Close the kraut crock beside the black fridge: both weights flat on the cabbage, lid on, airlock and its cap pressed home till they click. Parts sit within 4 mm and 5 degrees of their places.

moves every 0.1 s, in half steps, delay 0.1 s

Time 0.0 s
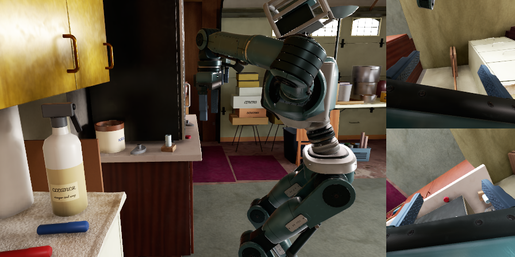C514 R540528612499600500467500405110e610487638 L513540451500600500467500406110e553501389

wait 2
B500499500
B500497501
B501495502
B501494502
B501493502
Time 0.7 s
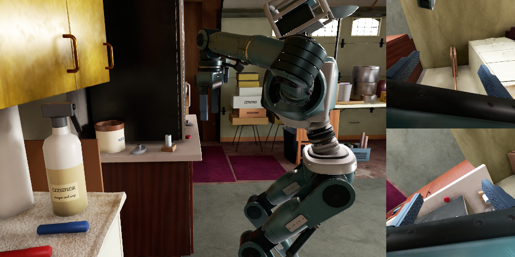C514 R540528613499600500468500405110e610487639 L514540452500600500467500405110e553501390

B501491503
B501490504
B501488504
B501487504
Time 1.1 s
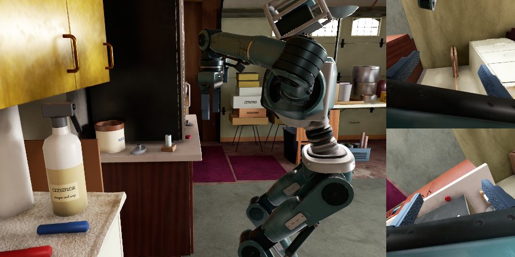C514 R540528616499600500468500405110e609487642 L515540454500600500468500405110e555501393

B501486505
B502485506
B502483506
B502481506
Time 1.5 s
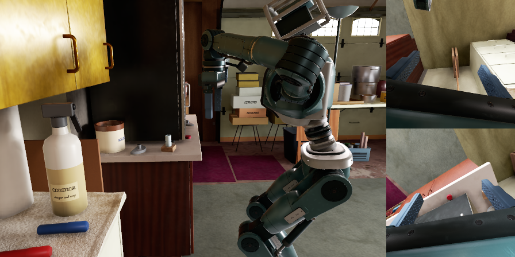C514 R540528621499600500470500405110e609487648 L517540459500600500470500405110e558501398

B502480506
B502479507
B503478508
B503477508
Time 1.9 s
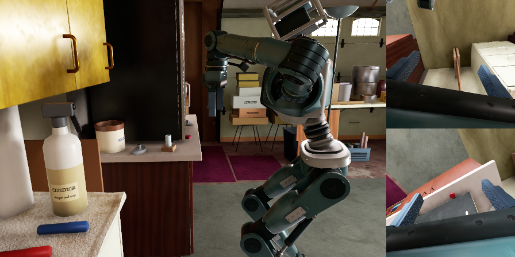C514 R539528628499600500472500404110e608487657 L520540466500600500471500404110e562501406

B503476508
B503474509
B503473510
B503472510
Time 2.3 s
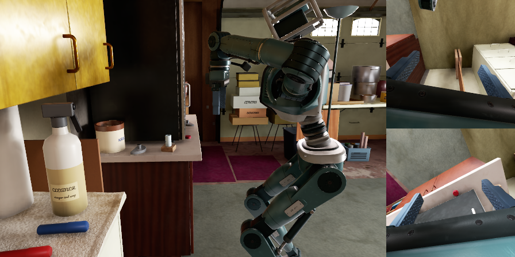C514 R539528637499600500474500403110e606487667 L523540474500600500474500403110e567501415

B503471510
B503470510
B504469510
B504468511
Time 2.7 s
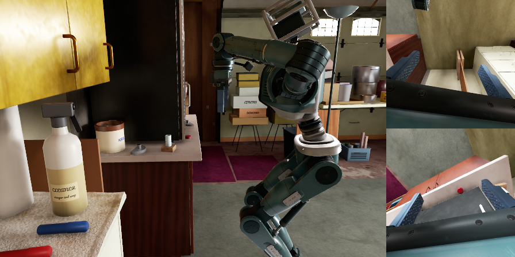C514 R537528647499600500477500403110e604487679 L527540483500600500477500403110e573501426

B504468511
B504467511
B504466512
B504464512
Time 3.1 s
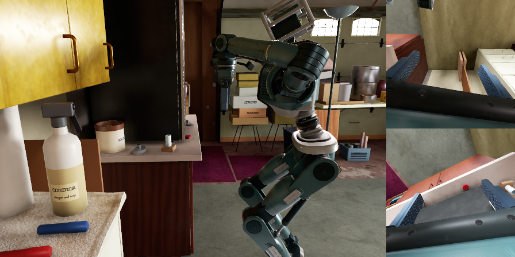C514 R536528658499600500480500402110e601487693 L531540495500600500480500402110e578501439

B504464512
B504463513
B504463513
B504462513
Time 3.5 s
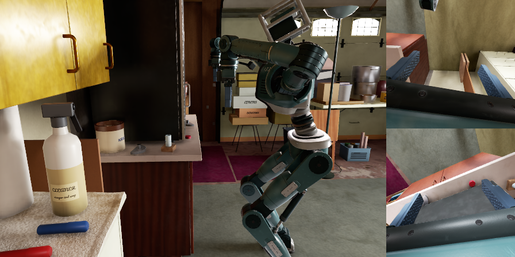C514 R533528671499600500484500401110e598487708 L535540507500600500484500401110e584501453

B505461513
B505461514
B505461514
B504460513
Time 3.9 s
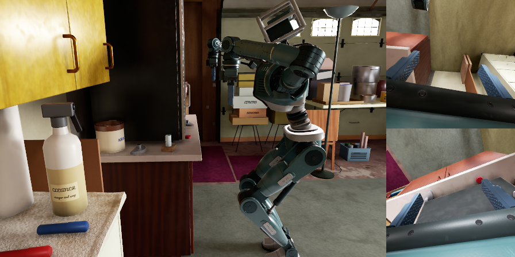C514 R530528685499600500488500401110e593487724 L538540521500600500488500401110e590501469

B504459513
B505459514
B505460514
B505459514
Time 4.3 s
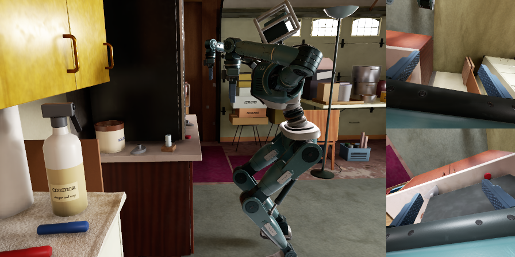C514 R527528699499600500492500400110e588487740 L541540535500600500492500400110e595501485

B505459514
B505459515
B505459514
B505458514
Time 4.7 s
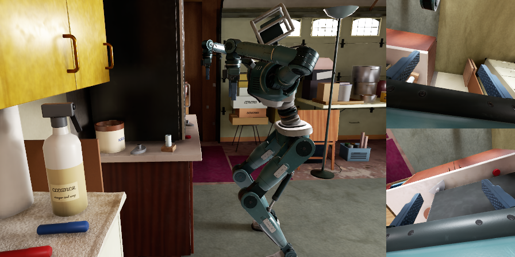C514 R522528712499600500497500400110e581487757 L544540550500600500496500400110e600501502

B505458514
B505459514
B505459514
B505459514
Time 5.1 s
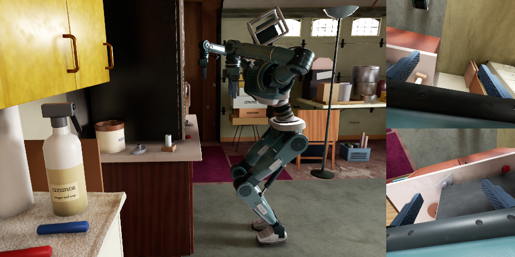C514 R517528726499600500501500400110e575487773 L546540565500600500501500400110e604501520

B504459514
B504460514
B505460514
B505460514
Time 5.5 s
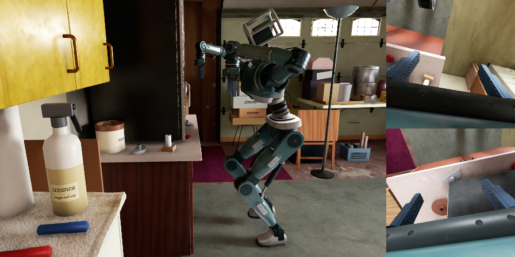C514 R512528740499600500505500400110e567487789 L547540580500600500505500400110e607501537

B505461514
B504462513
B504462513
B504462513
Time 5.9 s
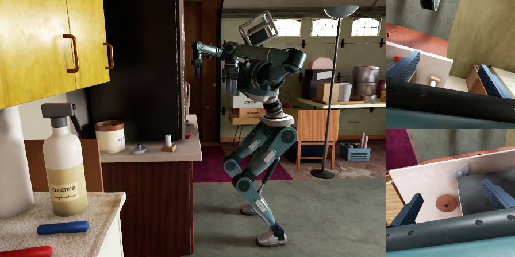C514 R506528752499600500509500400110e559487804 L548540594500600500509500400110e609501554

B505463513
B505464512
B504464512
B504465512
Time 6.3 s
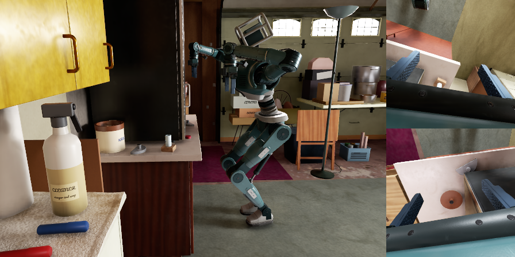C514 R500528764499600500513500401110e551487818 L548540607500600500513500401110e611501570

B504466512
B504467511
B503468511
B503469511
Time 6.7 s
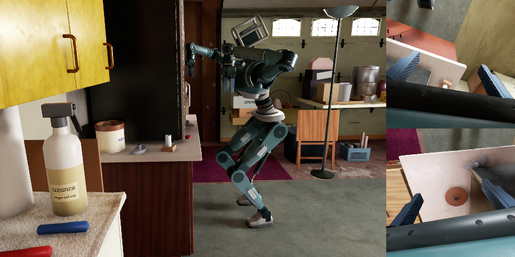C514 R494528775499600500517500401110e543487830 L547540620500600500516500401110e612501585

B504469510
B504470510
B503472510
B503473509
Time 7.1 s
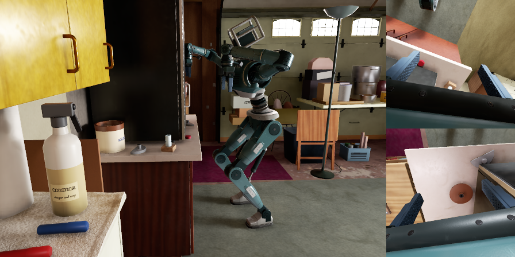C514 R488528784499600500520500402110e536487841 L546540631500600500519500402110e612501598

B503474509
B503475509
B502476508
B502477507
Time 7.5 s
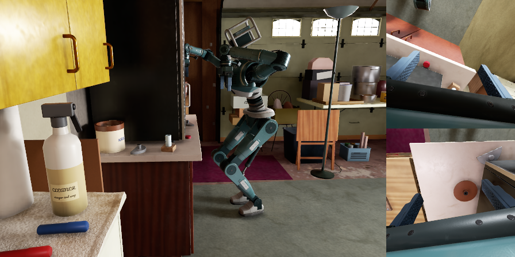C514 R483528792499600500522500403110e529487850 L546540641500600500522500402110e612501609

B502479507
B503480507
B503481507
B502483506
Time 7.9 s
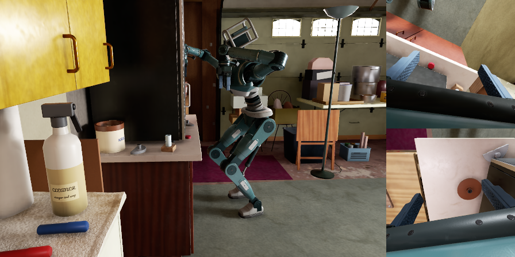C514 R479528799499600500524500403110e523487858 L545540648500600500524500403110e612501619

B501484506
B501485505
B502486505
B502488504
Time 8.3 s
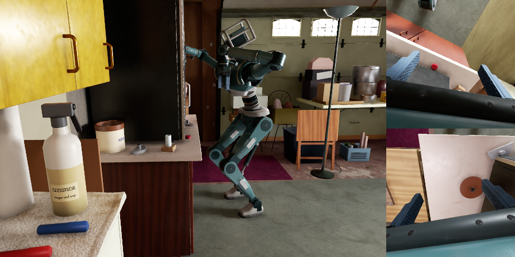C514 R476528803499600500526500404110e519487863 L544540654500600500526500403110e612501626

B501490503
B501491503
B501492503
B501493502
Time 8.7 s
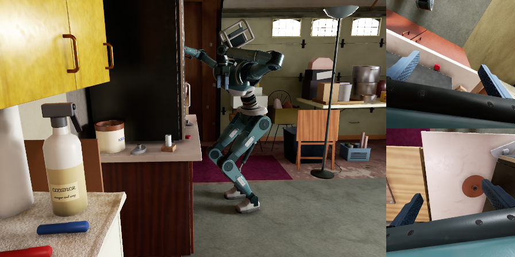C514 R473528806499600500527500404110e516487867 L543540658500600500527500404110e611501630

B500495502
B500497501
hold
hold
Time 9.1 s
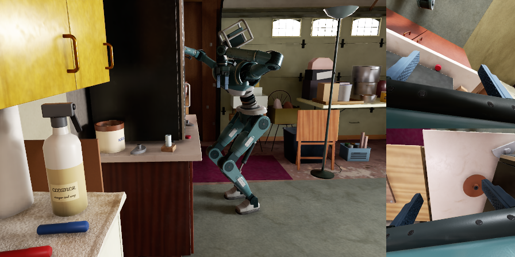C514 R472528808499600500528500404110e514487869 L543540660500600500528500404110e611501633

hold
hold
R492514493499512502460 L495518502506502502460
R485530484497524501460 L490540505514504503460
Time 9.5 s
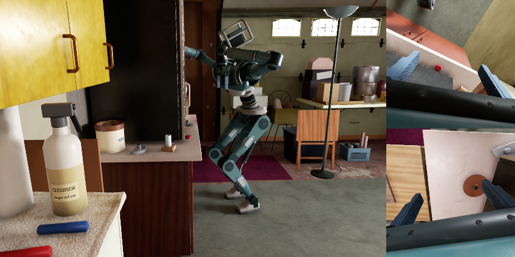C514 R472528808499600499527500404110e515487869 L543540660500600500527500404108e611501632

R476548472495538502460 L482564508521504505460
R470558466494552504500 L473580516525506507461
R468564463492562504500e472516484 L467592527528508510500e483630494
R468562465490566503500 L463598533527508514500
